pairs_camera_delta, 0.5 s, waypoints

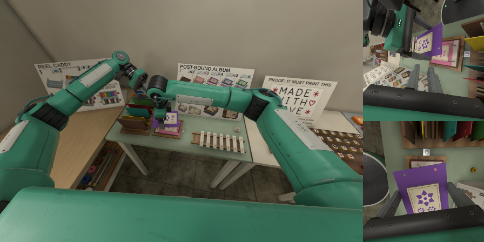R -94 -15 619, -5 49 87, -3 -87 49, 99. L -151 -132 618, 66 73 19, -60 34 72, 18. Camera 1391, 0 -64 -77

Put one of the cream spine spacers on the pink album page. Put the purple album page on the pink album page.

R: position x=+18 y=+0 z=+39 rotation rx=-9.9 ry=+8.6 rz=+7.9 grip=-5 | L: position x=-16 y=-15 z=+21 rotation rx=-1.5 ry=-15.9 rz=-7.9
